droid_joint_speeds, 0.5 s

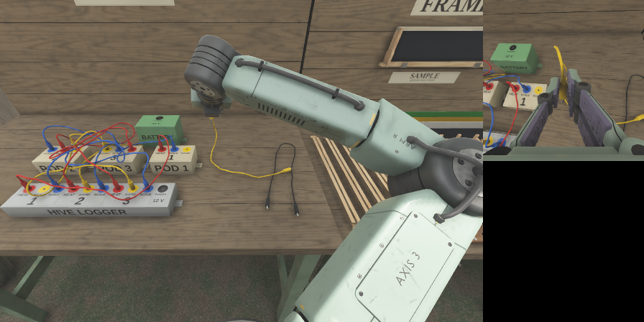R joints 57 107 -64 119 75 -76 -114, 774 80 243, 76 14 -64, 11 -99 -9, 11. Torso joints 613. Base. Head 0 40. Camera 240 0 503, 77 0 -64, 0 -100 0

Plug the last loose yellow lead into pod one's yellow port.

[-0.16, -0.11, -0.35, 0.45, -1.27, 0.05, 0.69, 1.00, 0.000, 0.000, 0.000, 0.000, 0.00, 0.00]
